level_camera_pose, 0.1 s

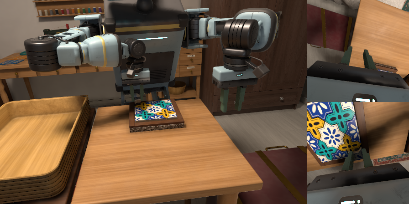R -85 365 808, -1 100 -1, -99 -1 -11, 26. L 217 291 553, 1 100 1, -99 1 -15, 34. Base. Camera 432, -2 43 90, 100 5 0
R479591452499600499401499489026 L554573388501600501401501485034 B500500500

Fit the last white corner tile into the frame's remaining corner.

R479592452499600499401499490015
